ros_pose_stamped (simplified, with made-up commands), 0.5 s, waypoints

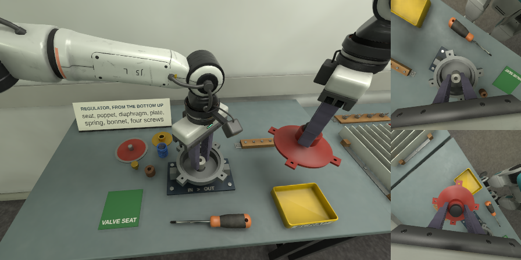R 421 -263 197, 0 0 -100, -76 65 0, 47. L 422 -13 87, 0 0 -100, -71 71 0, 29. Base. Head 0 46. Camera 151 0 488, 70 0 -72, 0 -100 0
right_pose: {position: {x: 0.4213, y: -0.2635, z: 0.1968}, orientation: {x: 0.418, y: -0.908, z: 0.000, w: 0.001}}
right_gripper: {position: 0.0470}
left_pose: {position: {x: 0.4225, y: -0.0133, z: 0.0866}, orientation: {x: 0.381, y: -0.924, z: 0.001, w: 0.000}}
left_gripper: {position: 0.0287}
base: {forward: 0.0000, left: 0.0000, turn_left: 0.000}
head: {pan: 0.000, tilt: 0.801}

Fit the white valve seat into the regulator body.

right_pose: {position: {x: 0.4211, y: -0.2631, z: 0.1974}, orientation: {x: 0.417, y: -0.909, z: 0.000, w: 0.002}}
right_gripper: {position: 0.0370}
left_pose: {position: {x: 0.4215, y: -0.0134, z: 0.0812}, orientation: {x: 0.380, y: -0.925, z: 0.001, w: 0.001}}
left_gripper: {position: 0.0187}
base: {forward: 0.0004, left: -0.0001, turn_left: -0.001}
head: {pan: -0.003, tilt: 0.800}
